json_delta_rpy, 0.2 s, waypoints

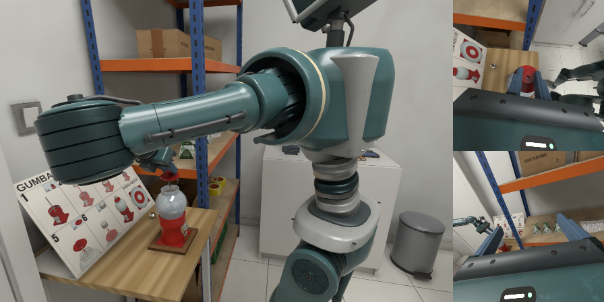R 345 -318 524, 75 66 -7, 66 -75 -1, 110. L 399 235 255, 25 -67 -70, -94 -34 0, 23. Base. Camera -194 625 526, 64 -71 -30, -74 -67 0

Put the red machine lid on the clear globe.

{"right": {"position": {"x": -0.4, "y": -0.1, "z": 0.1}}, "left": {"position": {"x": 3.5, "y": 1.8, "z": -3.6}, "rotation": {"roll": 0.1, "pitch": -0.1, "yaw": 0.1}, "grip": 0.00}}
